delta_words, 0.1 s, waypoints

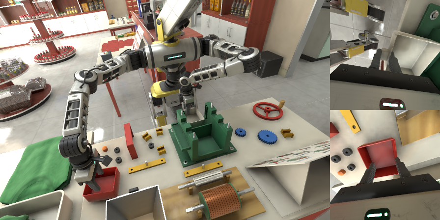R -320 570 309, 0 100 0, 11 0 -99, 55. L 61 613 732, -1 100 0, 25 0 -97, 22. Base. Camera 661, -7 63 77, 99 11 0

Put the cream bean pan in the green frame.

R tipaway 0 L right 10 near 39 ccw 1 close 22 B500500500
